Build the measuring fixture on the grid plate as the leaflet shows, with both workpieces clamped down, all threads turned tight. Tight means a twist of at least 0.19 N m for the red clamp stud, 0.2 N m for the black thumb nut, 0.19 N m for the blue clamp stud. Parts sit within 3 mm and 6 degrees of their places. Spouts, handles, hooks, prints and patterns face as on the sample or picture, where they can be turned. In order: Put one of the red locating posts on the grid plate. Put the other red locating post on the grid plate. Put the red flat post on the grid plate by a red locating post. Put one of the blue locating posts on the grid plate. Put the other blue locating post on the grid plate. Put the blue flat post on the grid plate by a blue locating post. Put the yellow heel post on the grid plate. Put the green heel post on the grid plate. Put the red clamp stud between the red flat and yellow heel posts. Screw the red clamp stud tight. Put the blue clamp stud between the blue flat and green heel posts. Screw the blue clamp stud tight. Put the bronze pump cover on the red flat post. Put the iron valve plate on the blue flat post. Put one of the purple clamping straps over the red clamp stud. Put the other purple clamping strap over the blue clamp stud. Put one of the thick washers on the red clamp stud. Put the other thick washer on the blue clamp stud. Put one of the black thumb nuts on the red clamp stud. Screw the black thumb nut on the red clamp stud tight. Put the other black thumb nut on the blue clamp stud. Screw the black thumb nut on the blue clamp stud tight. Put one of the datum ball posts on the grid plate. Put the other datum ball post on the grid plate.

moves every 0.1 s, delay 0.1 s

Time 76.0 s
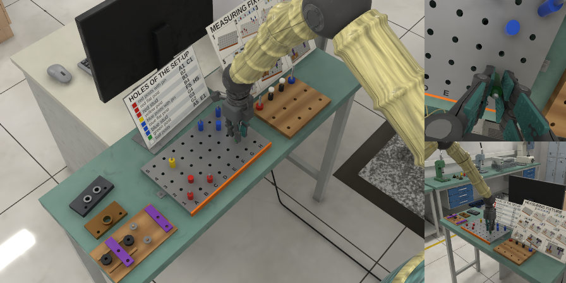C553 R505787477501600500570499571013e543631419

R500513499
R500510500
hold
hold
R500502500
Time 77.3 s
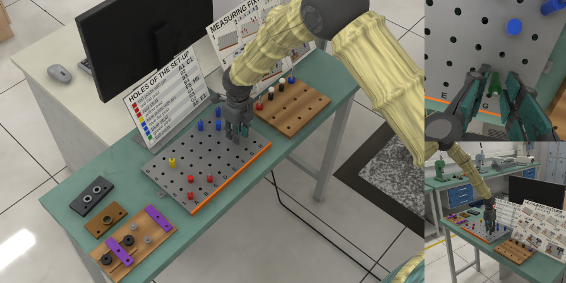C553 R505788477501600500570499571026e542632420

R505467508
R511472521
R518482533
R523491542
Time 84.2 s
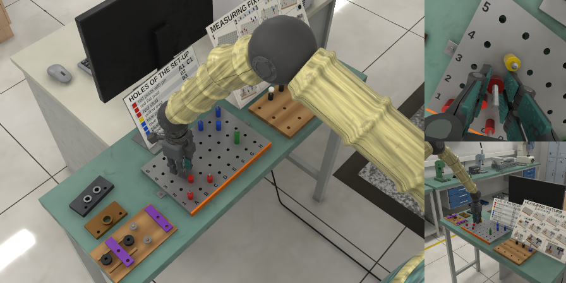C553 R462792449500600500548500588022e518640401

R500503499500504500500
R500501500500524500500
R500501499500543500500
R499501499500545500500e489502486
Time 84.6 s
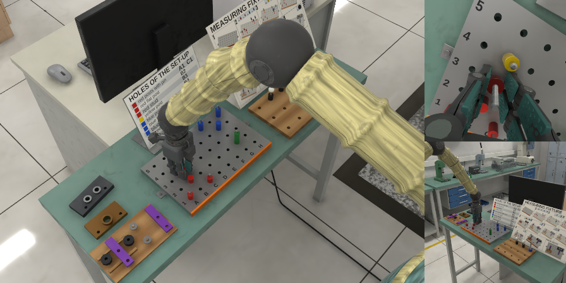C553 R462793449500600500561500579022e517641399

R499501499500537500500e496501495
R499501500500521500500
R499501500500507500500
hold
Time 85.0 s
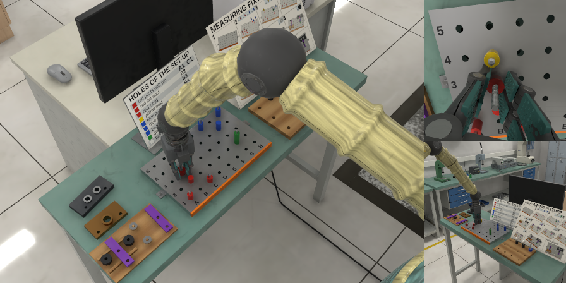C553 R462793449500600501593500538022e513641395

hold
R499501500500500500510
R499501500500500500509
hold
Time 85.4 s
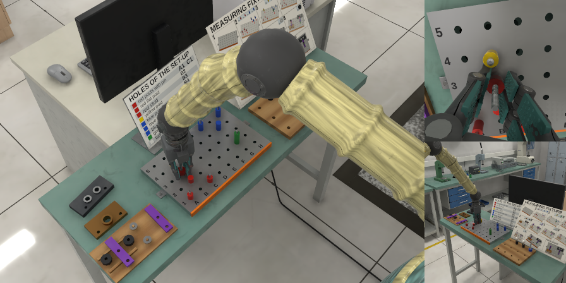C553 R462793449500600501593500536023e513641395

hold
R501494500500494500500
R501485499500485500500
R501478500500475500500
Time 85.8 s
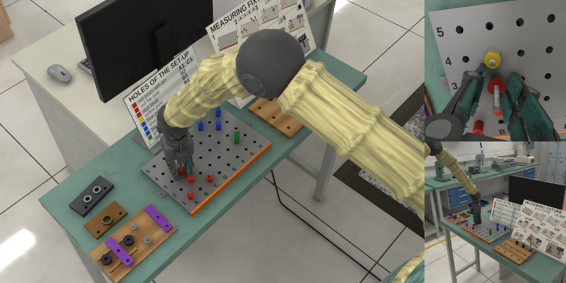C553 R462793449500600501592499540031e514641395

R500475499500466500500
R499480500500457500489
R497491500500449500500
R495498500500445500500
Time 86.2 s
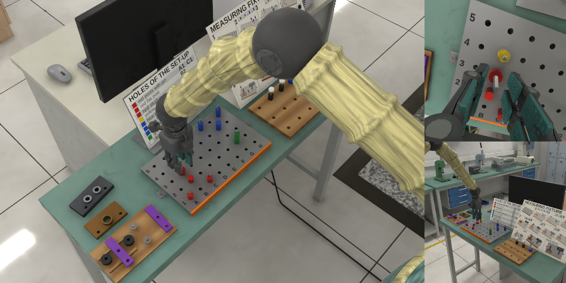C553 R462784448500600501561499579027e521633400

R495500499500444500500
R496499497500444500500
R497499494500444500500
R499499494500444500500
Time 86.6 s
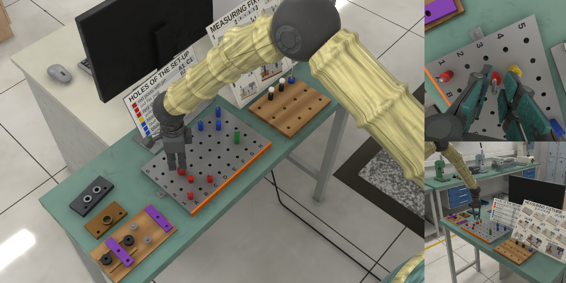C553 R460783448500600501481499598020e530635411

R502500495500444500500
R504499496500443500500
R505499496500444500500
R506500497500445500500
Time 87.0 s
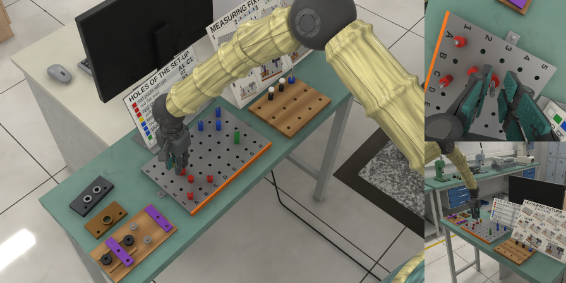C553 R461783446501600501413500549020e539638421

R506500499500444500500
R505500501500448500500
R504500501499457500500
R503500501499471500480
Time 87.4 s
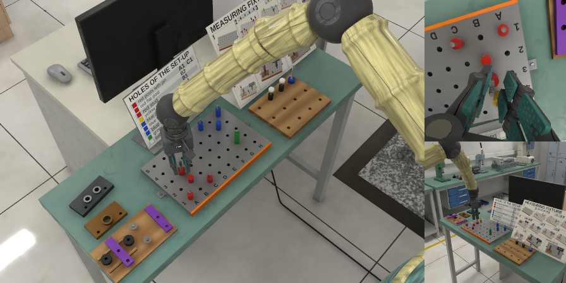C553 R463783446501600501405501468020e549643430

R501500500500487500500
R500500499
hold
hold
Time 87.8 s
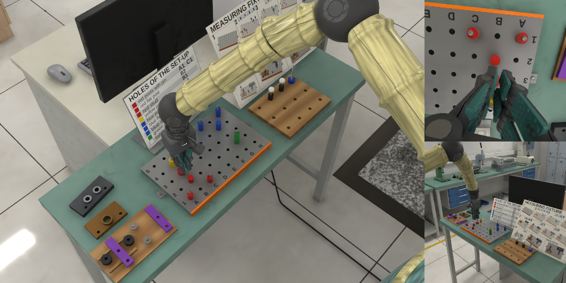C553 R464783446501600501417501444006e552645433

hold
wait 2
R497500497500524501500
R494500496500548501500
R493500497500556500500
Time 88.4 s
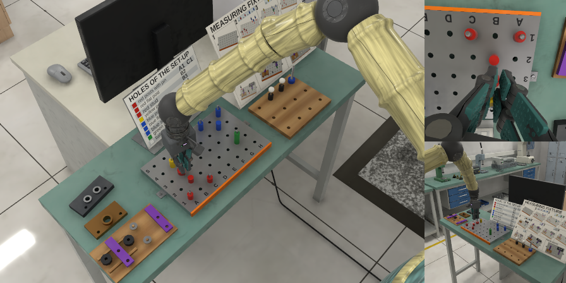C553 R464783446500600500410500457006e551644432

R493500498500557500500
R493500500500557500500
R494501501500556500500e478492478
R495501502500557500500
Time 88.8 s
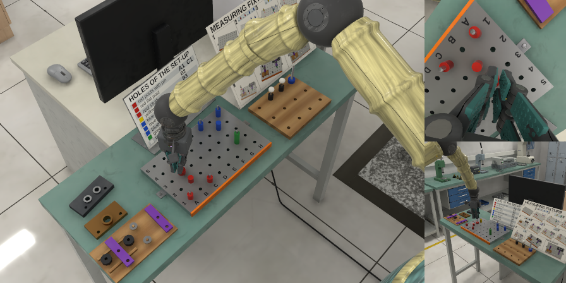C553 R461783446500600500408500539006e540638422

R496501503500557500500
R497501504500557500500
R498502505500557500500
R499502505500558499500
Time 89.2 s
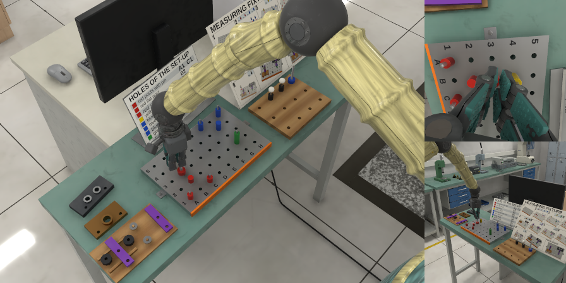C553 R459783448500600500468500595006e532636413

R500502505501557499500
R502502505501557499500
R503503504500558500500
R504503503500557500500
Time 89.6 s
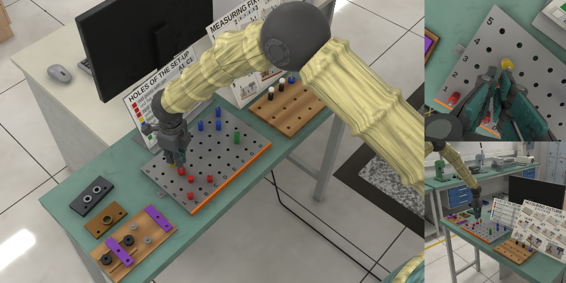C553 R459783450500600500552500586006e523635403

R505503503501557499500
R505503501501558499500
R506503500500556499500
R505503499500552500500
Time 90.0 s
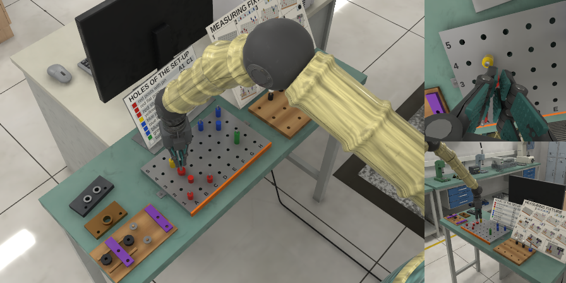C553 R461783452500600500599500517006e515635393

R505503498501547500500e488504484
R504503497501545499500e493502489
R504503497500544499500e496502495
R503503496500543500500e499500498
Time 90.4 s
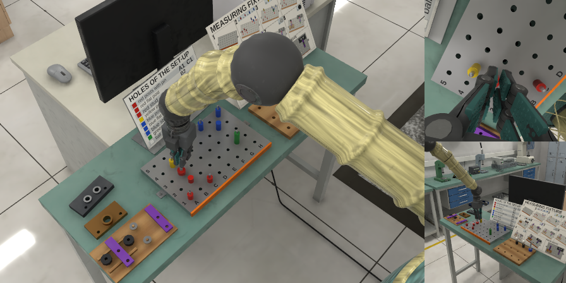C553 R464783451500600501584501446006e510636386

R503503496500544500500e501498500
R502503495499544500500e501499501
R501503495499544500500e499500498
R501503495500543500500e498500497
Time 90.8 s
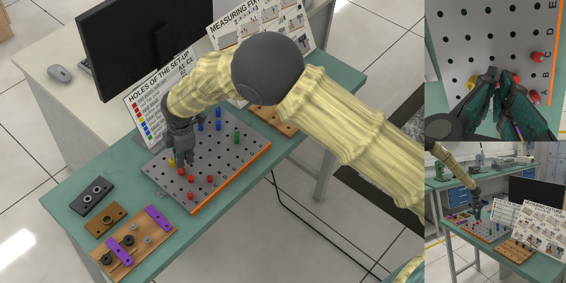C553 R465783450500600501534501406006e511635385

R500502494500544499500e500499500
R499502495499542499500e501500502
R499502495499539500500e501500501
R499502496500527500500e499501499
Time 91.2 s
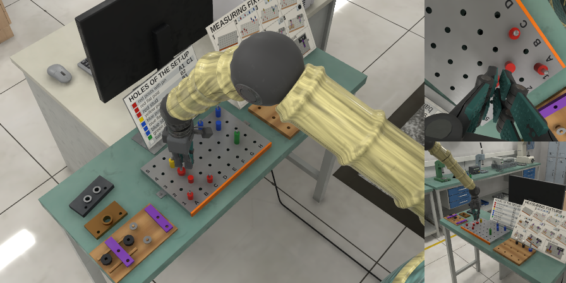C553 R465783448501600501470501405006e511634384

R500502498500513500500e499501499
hold
hold
R500502499499500500514
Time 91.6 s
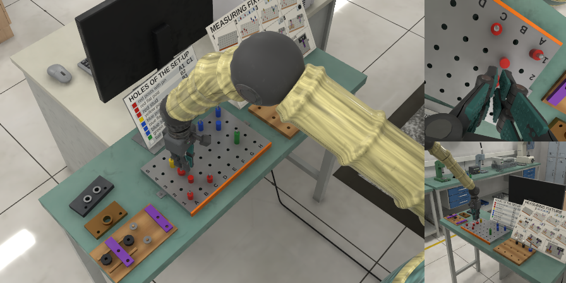C553 R465783447500600501448501415006e511634384

hold
hold
R500500500
R501499500500495500500
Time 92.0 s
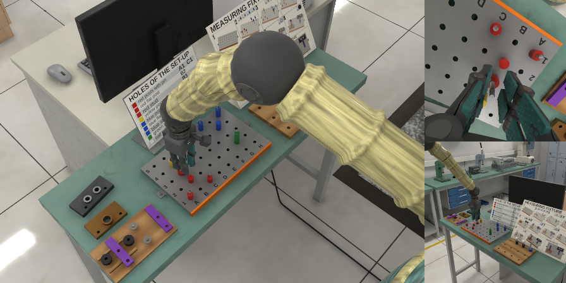C553 R465784447500600500448500415020e511634385

R501500503500473500500
R501500506500452500500
R500500507500443500500
R499500506500442501500
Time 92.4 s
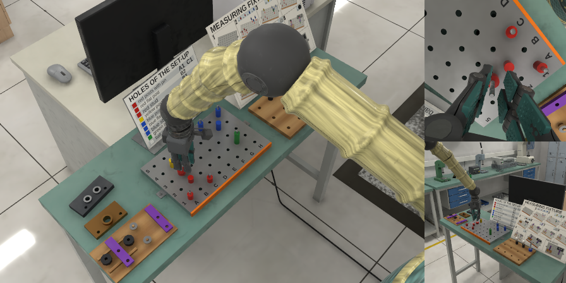C553 R465784448501600500484500401020e515633390

R497499505500442501500
R496499505500442500500e523502531
R495499505500442500500e523505531
R494500504500443501500e522507529
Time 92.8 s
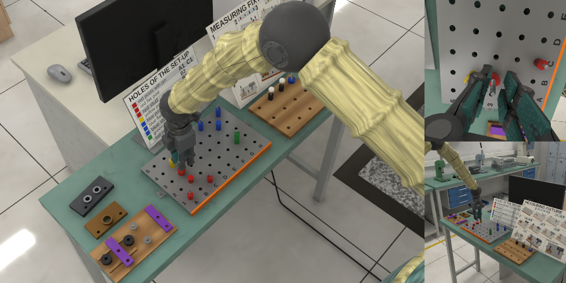C553 R464784450501600500567500426020e524633403

R494499502500442501500e521508527
R494499500501442500500e520509525
R494499498501442500500
R494499497500443500500
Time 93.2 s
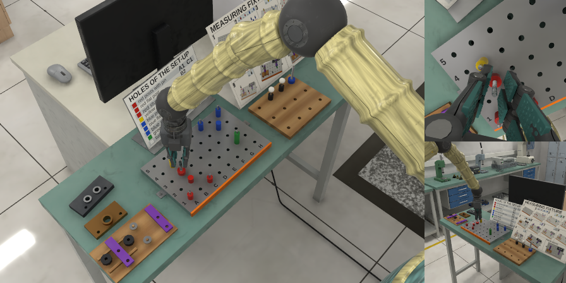C553 R462783452500600501600500505020e534637415

R495500497500443500500
R496500496500441500500
R497499495500442500500e520514522
R498499494500443501500e520514521
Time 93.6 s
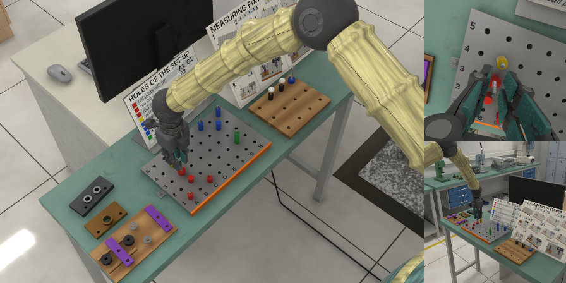C553 R459783450501600501559499581020e541642424

R499500493500442501500e519514519
R500499493500442500500e518514517
R502500493501442500500e517514516
R503499494500445500500e517513515
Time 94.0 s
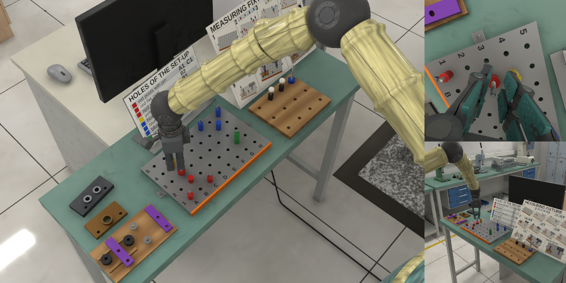C553 R459783448500600500474500597020e550648433

R504500495500452500500e515512513
R503500498500463500480
R502500499500480500500
hold
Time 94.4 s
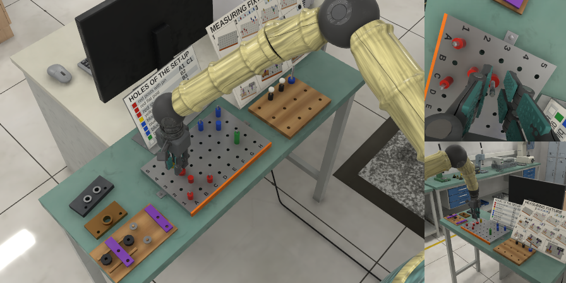C553 R460783446500600501417500556019e556653438

hold
R498500499500506500500
R497500501500526500500
R495500502500546500500e489490490
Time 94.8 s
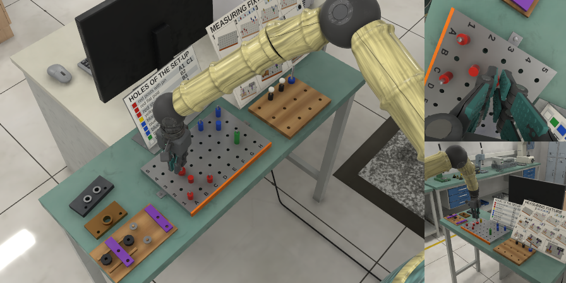C553 R461783446501600501416500554006e556653438

R496500504500555500500
R496500505500557500500
R498501505500558500500
R499501505501559500500e481486482
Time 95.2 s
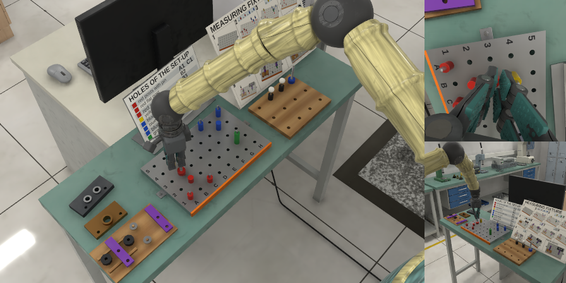C553 R459783448500600500477500597006e550648433

R500501505500558500500
R502501504500559500500
R503502503500558499500
R503502502500559499500
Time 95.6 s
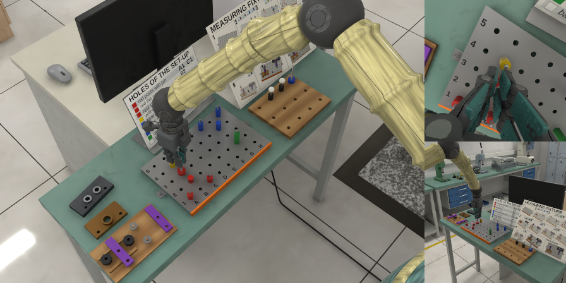C553 R460783451500600500561500579006e543642425

R504502501500559500500e480489477
R504502499500559500500e481490477
R504502498500559500500e479491475
R504502496500559499500
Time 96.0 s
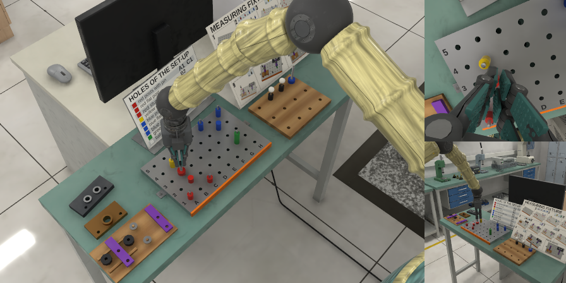C553 R462783452500600500600500503006e535637416

R504503495500558499500
R503503494500558500500
R502503493500559500500e477497471
R501503493499559499500
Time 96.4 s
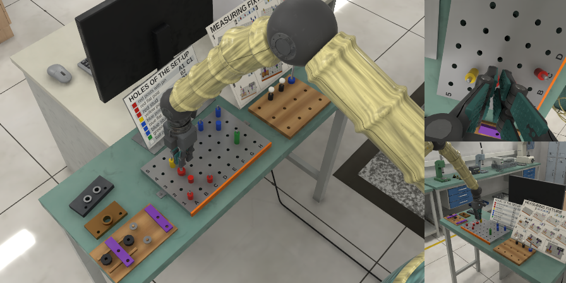C553 R465783451500600500565501424006e525633404

R500503492499559499500
R499503492500556499500
R498503493500549499500
R498503495500539499500e484506479
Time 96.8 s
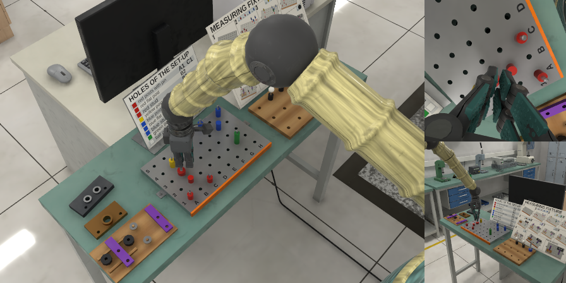C553 R465783448500600500483500402006e515633390

R498503497500522500500e492504490
R499502498500508500500
hold
hold
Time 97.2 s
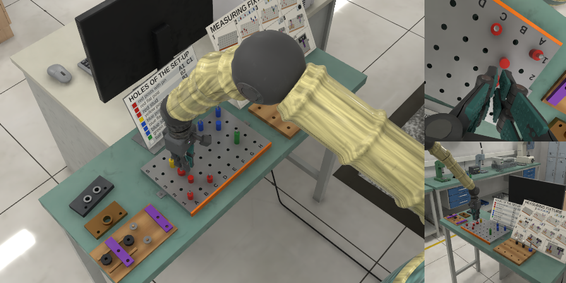C553 R465783447500600501447501415006e511634384

R499502499499499500514
hold
hold
R500501500
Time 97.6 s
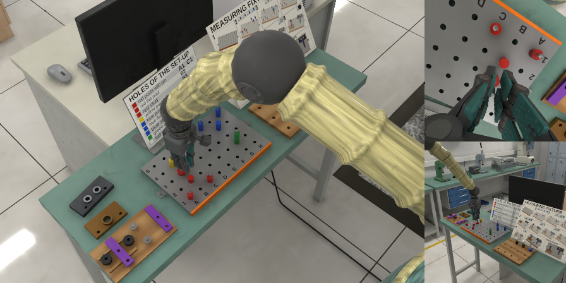C553 R464783447500600500448500415018e511634385

R501500500500496500500
R502500502500475500500
R501500505500454500500
R500499507500445500500
